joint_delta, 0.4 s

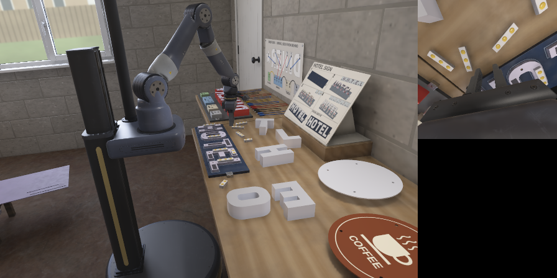R joints -31 51 94 0 35 49, 430 221 54, -1 0 -100, -33 -94 1, 27. Torso joints 565. Base. Camera 151 -1136 540, 10 92 -38, 99 -14 -7

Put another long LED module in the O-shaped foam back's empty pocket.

R487555392497549583500
